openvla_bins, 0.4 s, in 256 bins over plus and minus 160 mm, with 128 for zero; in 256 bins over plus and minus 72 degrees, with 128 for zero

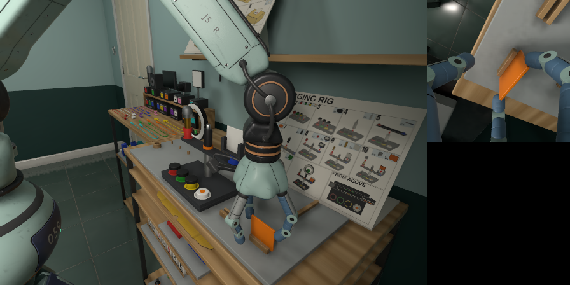R 81 163 439, 0 94 35, 80 -21 56, 67, tips 0 -40 146, 37 22 147, -36 21 147. Base. Camera 1195, 1 -94 -35

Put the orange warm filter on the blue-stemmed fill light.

124 67 118 128 128 128 93 128 128 128 126 126 127 129 128 128 128 128 128
